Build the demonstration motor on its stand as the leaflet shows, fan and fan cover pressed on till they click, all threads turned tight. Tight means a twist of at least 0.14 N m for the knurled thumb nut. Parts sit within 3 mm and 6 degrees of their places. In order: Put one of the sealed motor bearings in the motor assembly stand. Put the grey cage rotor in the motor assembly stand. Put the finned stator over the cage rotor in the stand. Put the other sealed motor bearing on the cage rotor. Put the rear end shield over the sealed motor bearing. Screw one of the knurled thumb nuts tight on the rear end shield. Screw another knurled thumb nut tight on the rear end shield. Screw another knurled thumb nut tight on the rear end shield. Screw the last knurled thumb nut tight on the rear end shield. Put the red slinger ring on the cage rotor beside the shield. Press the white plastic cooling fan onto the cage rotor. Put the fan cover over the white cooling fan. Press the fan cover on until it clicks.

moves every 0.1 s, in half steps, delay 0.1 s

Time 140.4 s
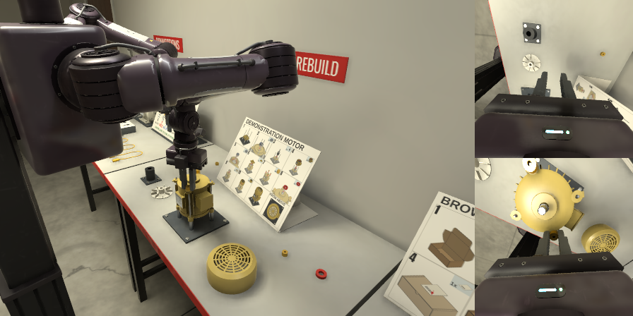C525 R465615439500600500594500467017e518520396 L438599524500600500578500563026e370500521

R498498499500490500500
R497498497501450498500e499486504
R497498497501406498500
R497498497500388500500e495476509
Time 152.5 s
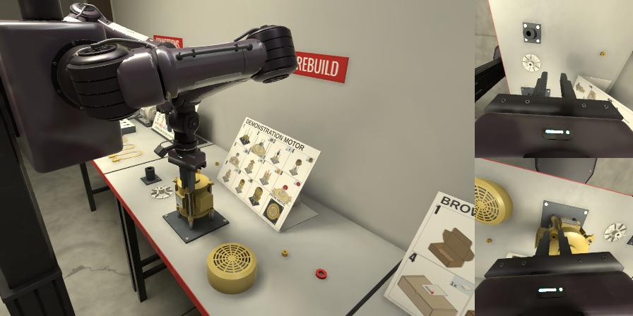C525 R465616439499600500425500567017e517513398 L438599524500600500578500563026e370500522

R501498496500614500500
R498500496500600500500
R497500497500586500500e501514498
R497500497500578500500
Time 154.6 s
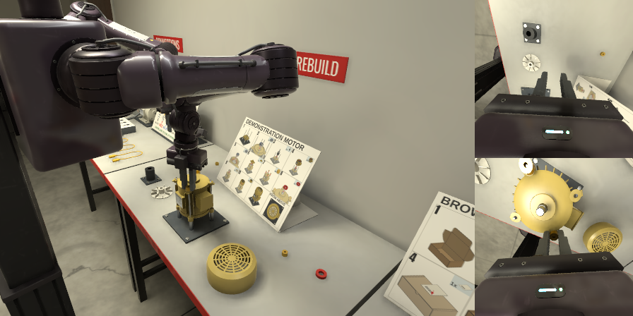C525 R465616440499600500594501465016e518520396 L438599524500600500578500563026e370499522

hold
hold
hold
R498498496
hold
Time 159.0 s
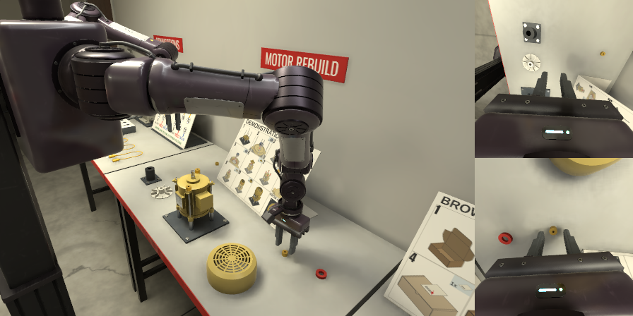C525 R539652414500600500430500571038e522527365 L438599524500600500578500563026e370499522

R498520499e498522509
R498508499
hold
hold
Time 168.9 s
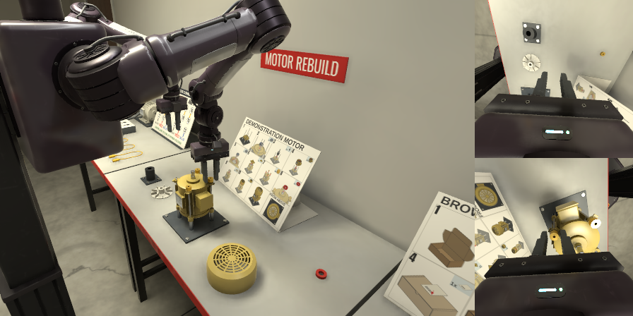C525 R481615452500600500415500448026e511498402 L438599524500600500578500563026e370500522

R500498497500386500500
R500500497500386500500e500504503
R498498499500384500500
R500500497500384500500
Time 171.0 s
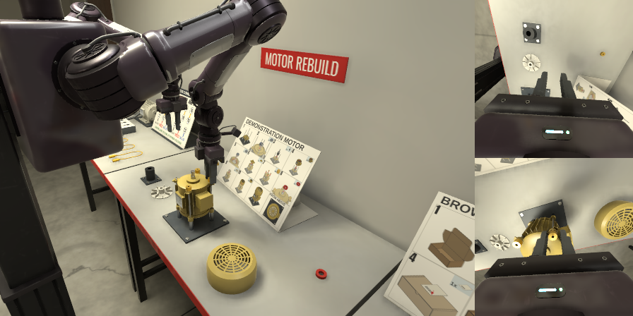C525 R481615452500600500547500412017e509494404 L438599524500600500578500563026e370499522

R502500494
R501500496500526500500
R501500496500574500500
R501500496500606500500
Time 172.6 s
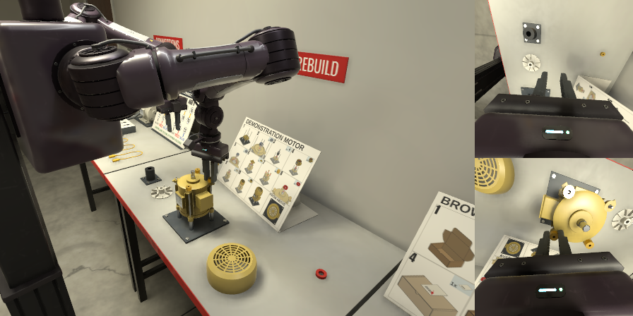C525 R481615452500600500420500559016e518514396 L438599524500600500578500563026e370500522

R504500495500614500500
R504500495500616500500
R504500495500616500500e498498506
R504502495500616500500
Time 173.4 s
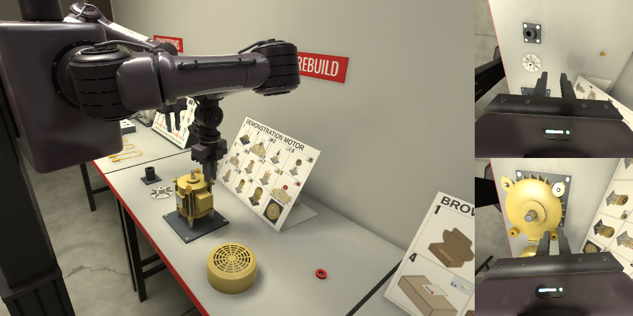C525 R481615452500600500574500567016e518519394 L438600524500600500578500563026e370500522

R504502493500616500500e499498502
R504502493498616499500e500508503
R502502494498616499500e500520503
R502502494500588500510
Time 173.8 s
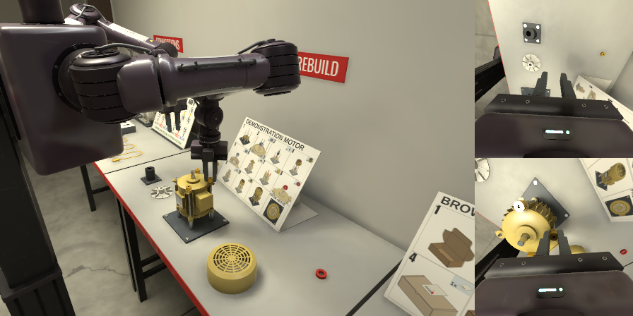C525 R481615452500600501599500485016e518519394 L438599524500600500578500563026e370500522

R501502493500542500500
hold
hold
hold
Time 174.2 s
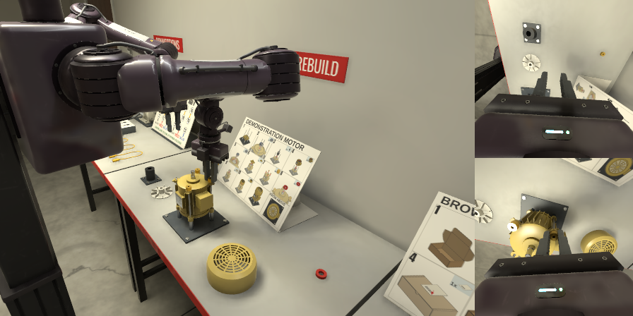C525 R481615452500600501585500447016e519522394 L438599524500600500578500563026e370500522

R500498497
R498498499500472500500
R497498500500426500500e496480510
R497498500500396500500 Le506502502
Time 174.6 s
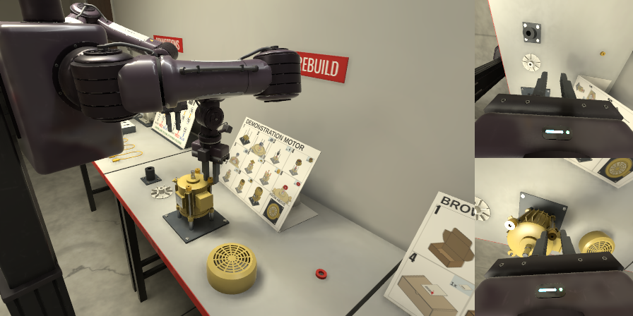C525 R481616451500600500589500454026e519522394 L438599524500600500578500563026e370500522

R498500499500386500500
R498500496500384500500e494480510
R500496497500384500500
R498498496500384500500
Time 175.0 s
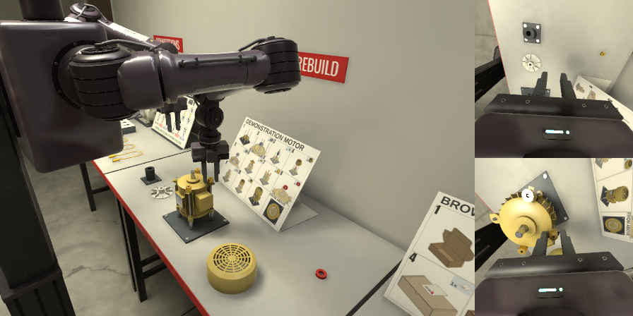C525 R481615452500600500593500536026e518516395 L438599524500600500578500563026e370500522

R497500497500386500500e492476512
R498498499500386500500
R498498499500384500500
R500498497500384500500e491474511
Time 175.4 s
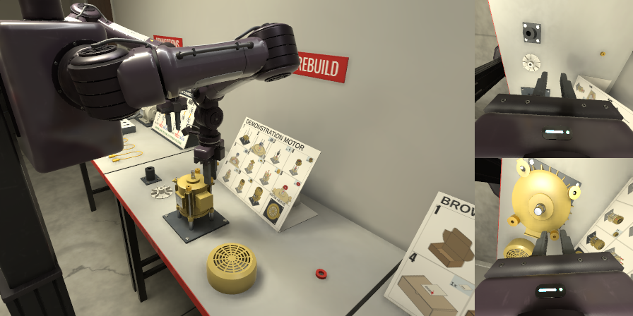C525 R481616452500600500532500595026e517511397 L438599524500600500578500563026e370500522

R500498497500384500500
R500498497500386500500e488474514
R500500497502386501500
R500500497502384501500e487474512
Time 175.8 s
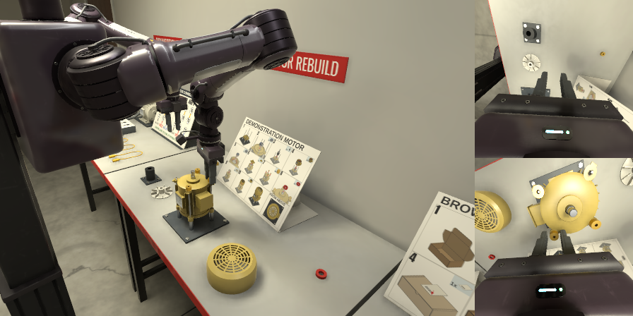C525 R481615452500600499447501585026e514505400 L438599524500600500578500563026e370500522

R500500497500384500500
R500498497501384498500
R498498496500386500500e495490503
R500498497500386500500e500504500
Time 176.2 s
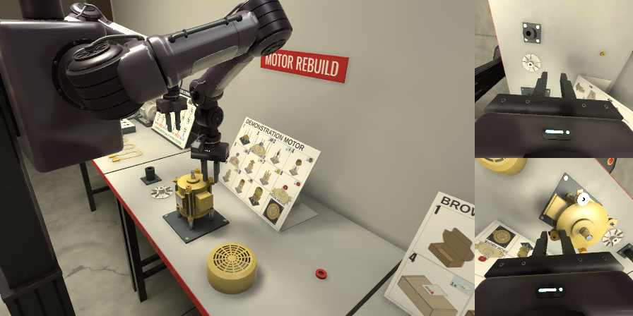C525 R481616452500600500401500511026e511499402 L438599524500600500578500563026e370500522

R500498497500384500500e502504501
R500500497500384500500e500500503
R500500497500384500500e497498503
R500498497500386500500e501504498
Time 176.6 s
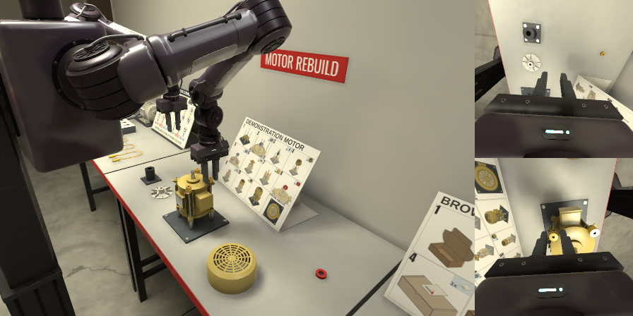C525 R481615452500600500428500431026e511499402 L438599524500600500578500563026e370500522

R498498499500386500500
R500500497500384500500
R500498497500384500500
R500498497500412500500
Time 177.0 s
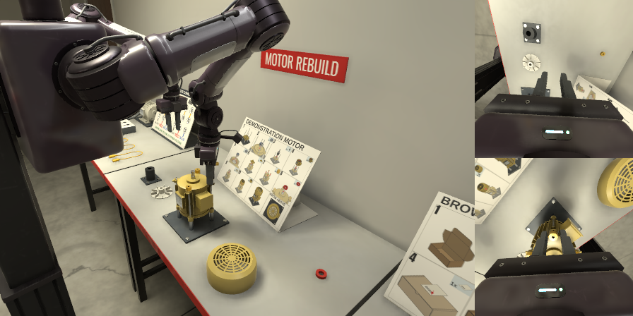C525 R481616452500600500508500400026e510497403 L438599524500600500578500563026e370500522

R498500499500458500500
hold
R500498497
hold
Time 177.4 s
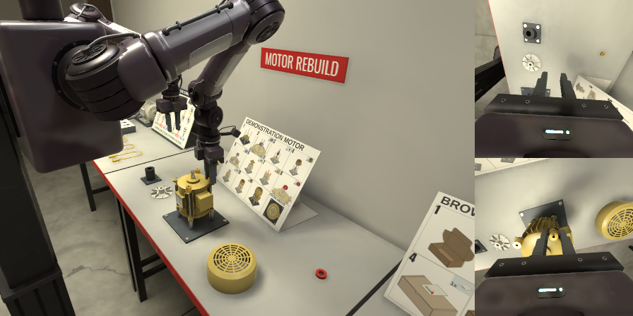C525 R481616452500600500547500412026e508494404 L438599524500600500578500563026e370500522

R500498497500500500474
hold
hold
hold
hold
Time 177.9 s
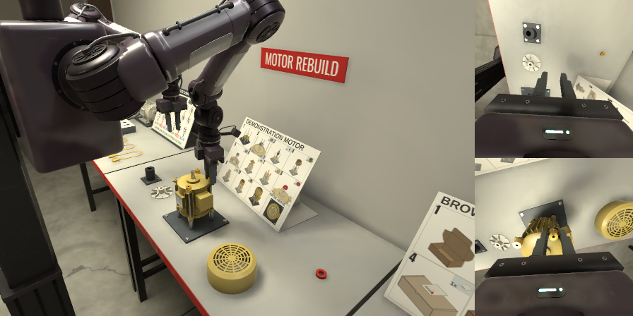C525 R481615452500600500547500412020e508494404 L438599524500600500578500563026e370500522

R500500494
hold
hold
R500500494500526500500
R500500494500574500500
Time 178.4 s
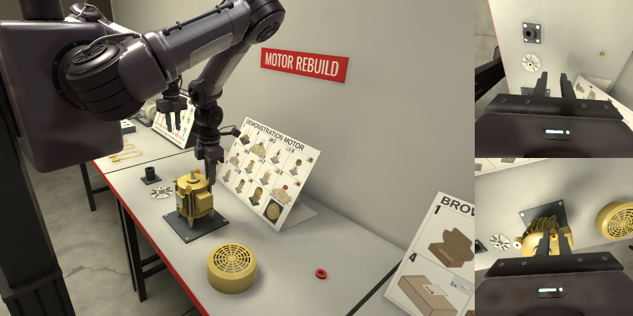C525 R481615452500600500545500411017e508494404 L438599524500600500578500563026e370500522

R500500494500606500500
R500500494500616500500
R500500494500616500500
R500500494502616501500
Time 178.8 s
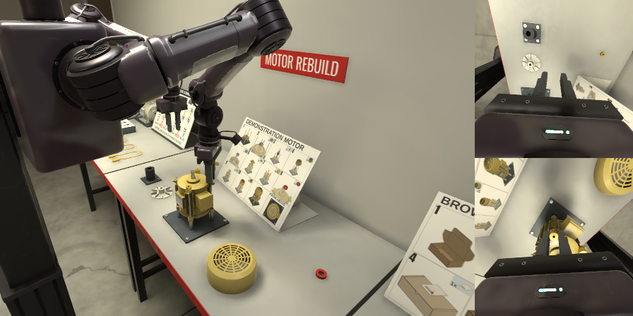C525 R481615452500600500469500405017e512500402 L438599524500600500578500563026e370500522

R500500494502616501500
R500500494500616500500
R500500494500616500500e508524494
R500500494500616500500
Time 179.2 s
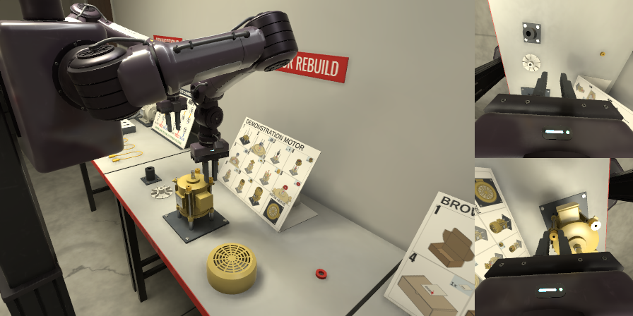C525 R481615452500600500407500464017e515507399 L438599524500600500578500563026e370500522

R500500494500616500500
R500500494500616500500
R500500494500618500500
R501500496500618500500e505524494
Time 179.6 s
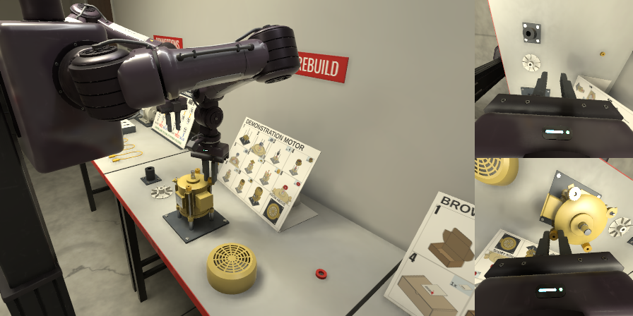C525 R481615452500600500413500550017e517512397 L438599524500600500578500563026e370500522

R501500496500616500500
R501500496500616500500
R501500496500614500500e505524494
R500500494500614500500e501506498
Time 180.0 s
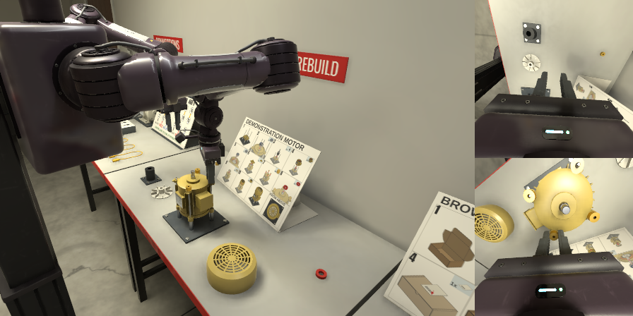C525 R481615452500600500484500599017e518518395 L438599524500600500578500563026e369500522

R500500494500616500500e499496502 Le507500501
R500500494500616500500
R500500494500616500500e500498503 Le507496501
R500500494500616500500e498494506
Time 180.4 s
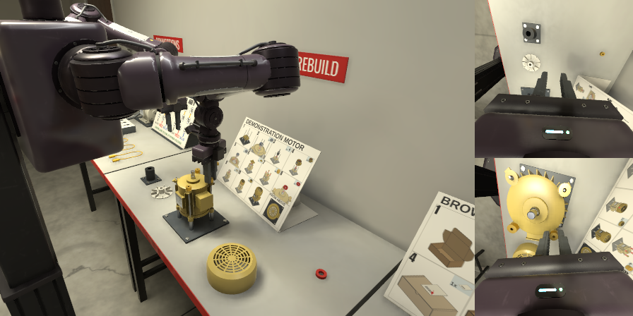C525 R481616452500600500566500575017e518520395 L438599524500600500578500563026e370500522

R500500494500614500500e501504498
R500500494500616500500e500500500
R500500494500616500500e500502500
R500502494500614500500
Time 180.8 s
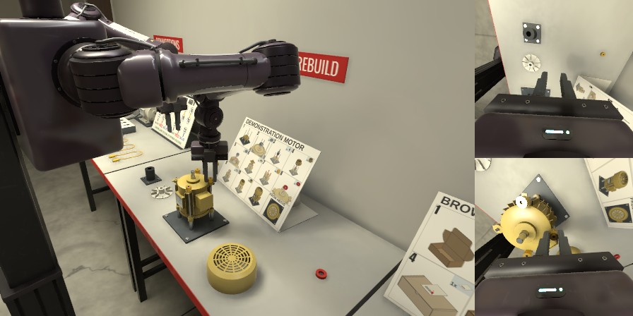C525 R481616452500600500600500496017e518519395 L438600524500600500578500563026e370500522

R500500494500588500510
R500500494500542500500
hold
hold
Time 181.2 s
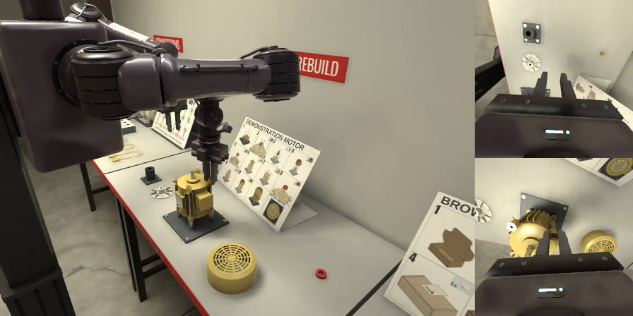C525 R481616452500600500585500447017e519522394 L438599524500600500578500563026e370500522

R500500497
hold
R498500499500474500500
R498498499500428500500e499484504
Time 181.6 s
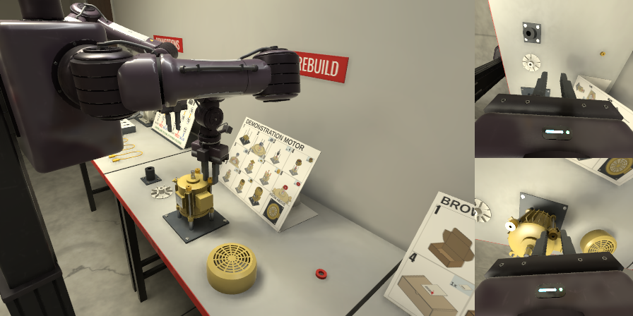C525 R481616451500600500586500450027e519522394 L438599524500600500578500563026e370500522

R500498497500396500500
R500498497500386500500e498474506
R500496497502384501500
R500498497500384500500e496474507
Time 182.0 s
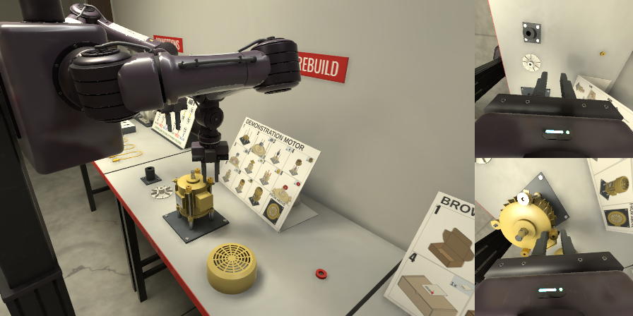C525 R481616452500600500597500525027e518518395 L438599524500600500578500563026e369500522

R500498497500384500500
R498498499500384500500e494474510
R500500497500386500500
R500498497501384498500
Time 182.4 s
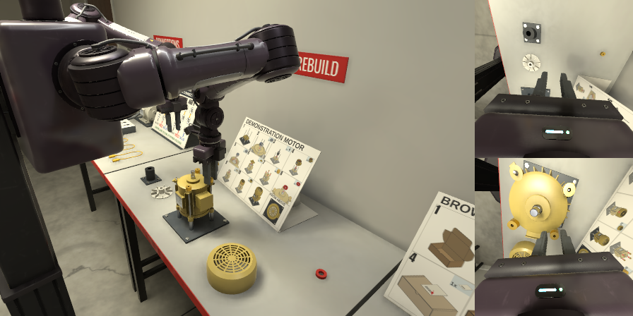C525 R481616452500600500542501591027e517512397 L438599524500600500578500563026e370500522

R500498497503384500500e489474512
R500498497500386500500
R500498497500386500500
R500500497500384500500e487474512
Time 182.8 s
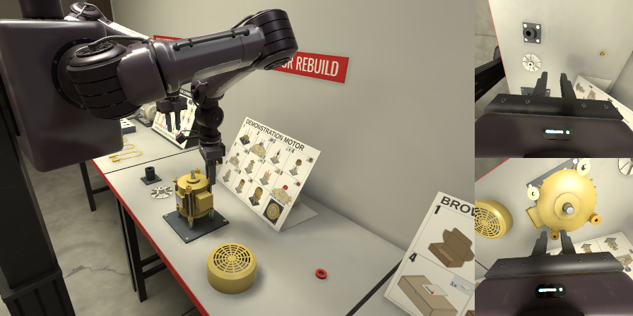C525 R481616451500600500456500590027e515506399 L438599524500600500578500563026e370500522

R498498499500384500500
R498498499500386500500
R497498497502386501500e492486506
R498500496502386501500
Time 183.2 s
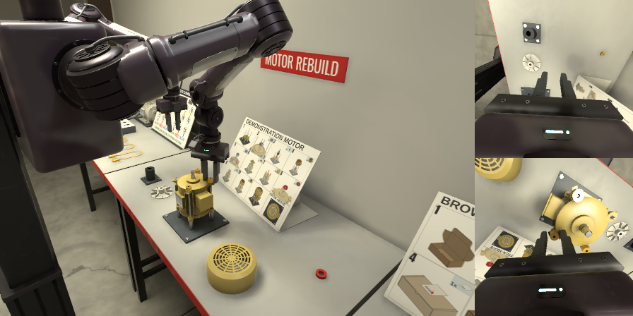C525 R481616452500600499403500523027e512500402 L438599524500600500578500563026e370500522

R500498497500384500500e502504501
R500498497500384500500
R503500497500384500500e502504501
R501500498501384498500
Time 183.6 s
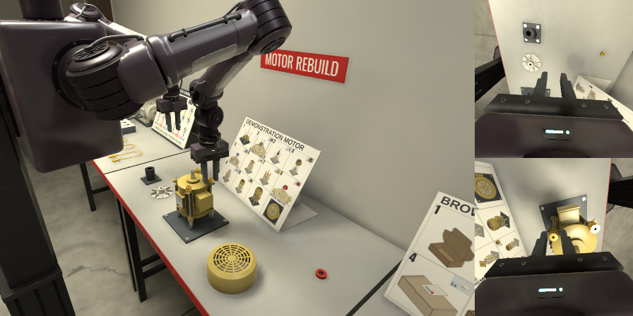C525 R481615451500600500421500439027e511499402 L438599524500600500578500563026e370500522

R500500497502386501500e501504498
R498498496500386500500
R498498496500384500500
R498498499500384500500
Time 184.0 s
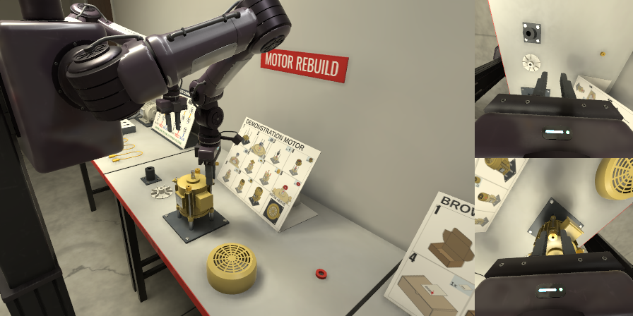C525 R481616451500600500497500400027e511498402 L438599524500600500578500563026e370500522

R500500497500412500500
R500500497500458500500
hold
hold
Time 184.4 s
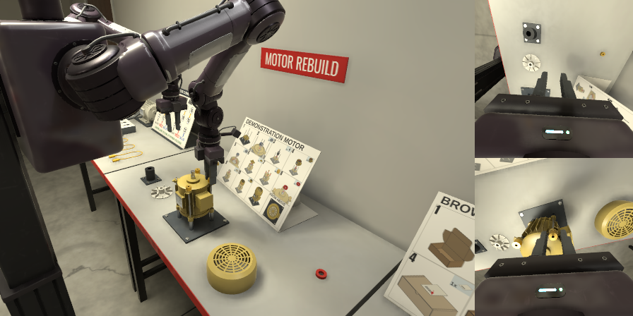C525 R481616452500600500547500412027e508494404 L438599524500600500578500563026e370500522

R500498497
R500498497500500500473
hold
hold
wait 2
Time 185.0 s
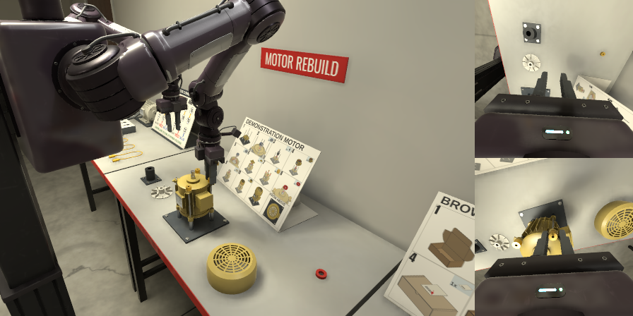C525 R481615452500600500547500412017e508494404 L438599524500600500578500563026e370500522

hold
R500500494500528500500
R500500494500574500500
R500500494500604500500
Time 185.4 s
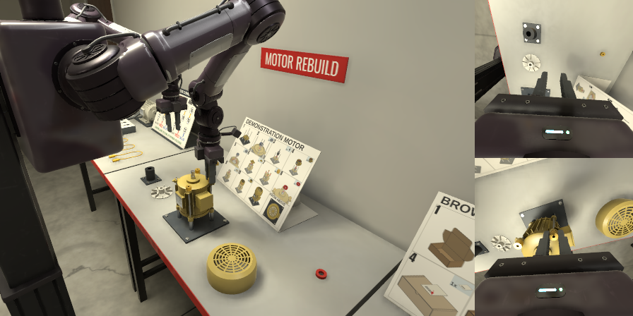C525 R481615452500600500540500408017e509495404 L438599524500600500578500563026e370500522

R500500494500614500500
R500500494500616500500
R500500494500618500500
R500500494500616500500e514528491
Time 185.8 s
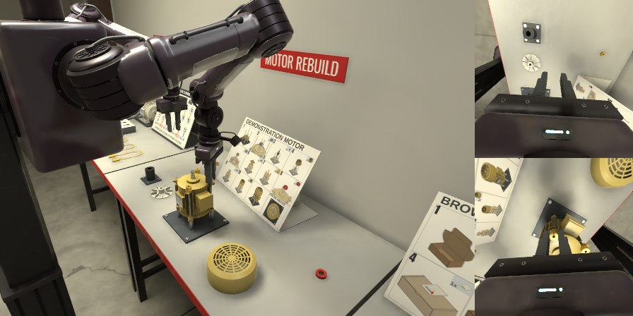C525 R481616452500600500458500409017e513501401 L438599524500600500578500563026e370500522

R501500496500616500500
R501500496500616500500
R501500496500616500500e508528494
R501500496500616500500
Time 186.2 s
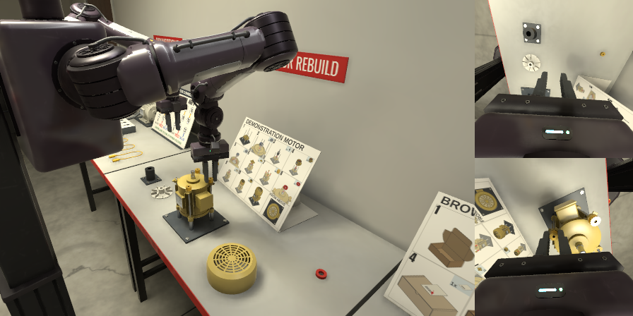C525 R481616452500600500403500475017e516508398 L438599524500600500578500563026e370500522

R501500496500616500500
R501500496500616500500
R501500496500614500500e505522494
R501500496500614500500
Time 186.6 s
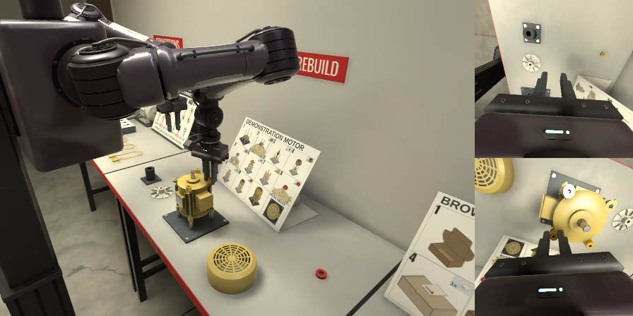C525 R481616452500600500420500560017e517514396 L438599524500600500578500563026e370500522

R501500496500616500500
R501500496500616500500e505520494
R502500494500616500500
R502500494500614500500e500500500 Le506498500
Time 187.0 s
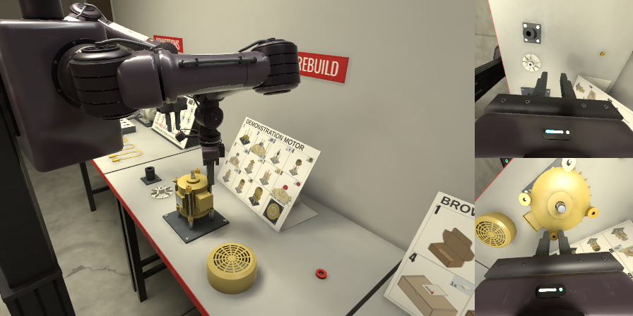C525 R481616452500600500495500600017e518519395 L438599524500600500578500563026e370499522

R502500494500614500500
R502500494500616500500e499500502 Le504502498
R502500494500616500500e497494503
R502500494500616500500
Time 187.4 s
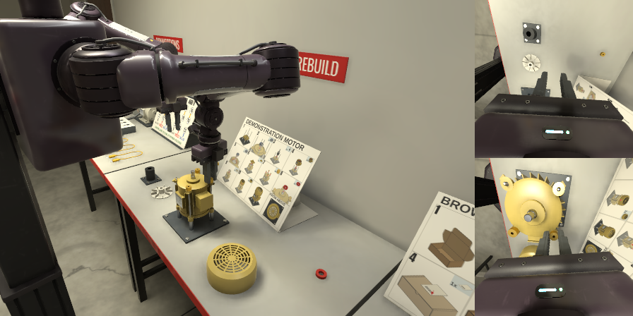C525 R481616452500600500574500567017e519519394 L438599524500600500578500563026e370499522

R502500494500616500500e499498504
R501500493499614502500e499492507 Le507496504
R501500493499614502500
R501500493499590502510
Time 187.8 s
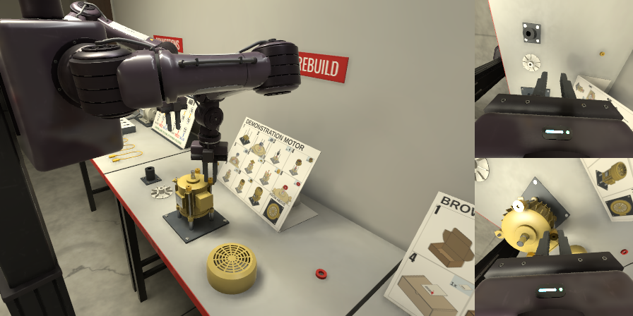C525 R481616452500600501599500485017e518519394 L438599524500600500578500563026e370499522

R501500493500542500500
R501500493500510500500
hold
R498500499
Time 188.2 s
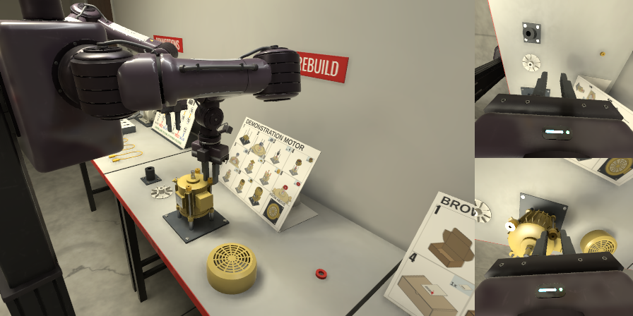C525 R481616451500600500585500447027e519522393 L438599524500600500578500563026e370500522

hold
R497498500500474500500
R498498499500428500500e495480512
R498498499500398500500 Le506500500
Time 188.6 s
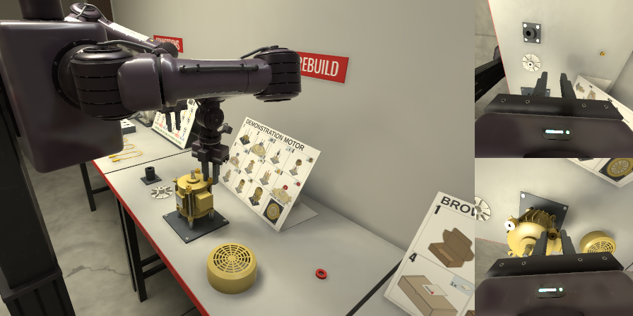C525 R481616451500600500589500454027e519521393 L438599524500600500578500563026e370500522

R500498497501390498500e496478507
R498498496501388498500
R500496500501388498500e495474509
R500500497500388500500
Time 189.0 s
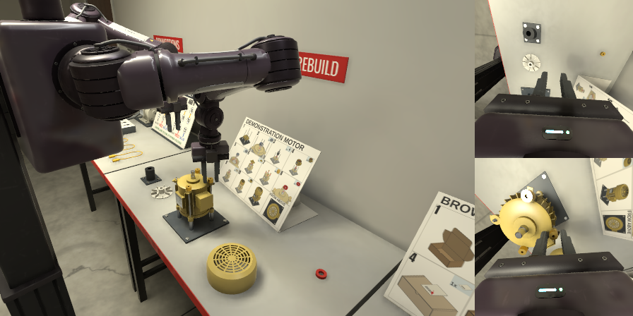C525 R481616452500600501594500533027e518516395 L438599524500600500578500563026e370500522

R500498497500388500500e491478513
R500498497500388500500
R500498497500388500500e491474511
R498500499501388498500
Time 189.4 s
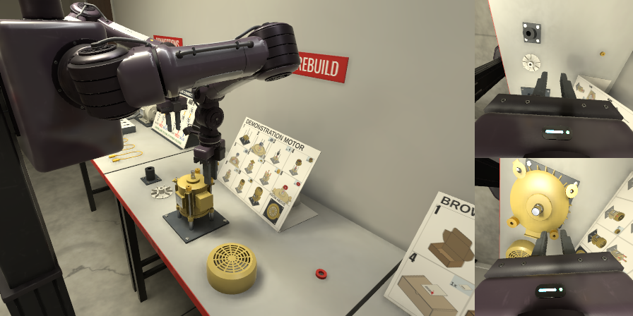C525 R481616452499600500526500596027e516509398 L438599524500600500578500563026e370500522

R498498499501388498500
R500498497500388500500e488472514
R500500497500388500500
R498498499500388500500
